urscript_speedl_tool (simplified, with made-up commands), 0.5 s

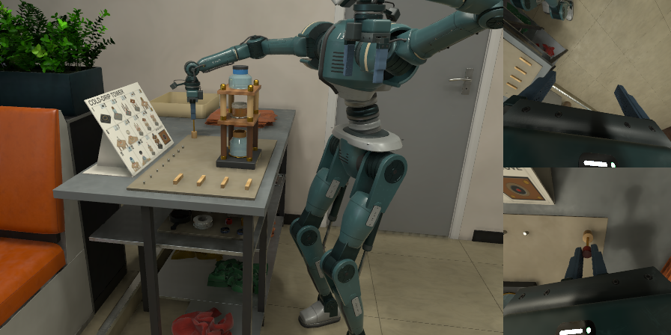R -254 422 1835, 0 100 0, -10 0 99, 16. L 260 122 989, 0 100 0, 35 0 -94, 110. Base. Camera 534, 1 34 94, 100 -2 0

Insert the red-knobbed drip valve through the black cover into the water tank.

right: speedl(in_tool([-0.003, -0.004, -0.125, 0.00, 0.00, 0.00]), a=5)
right: rq_move(254)
left: speedl(in_tool([0.000, 0.000, 0.000, 0.00, 0.00, 0.00]), a=5)
left: rq_move(0)
set_base([0.000, 0.000, 0.000])
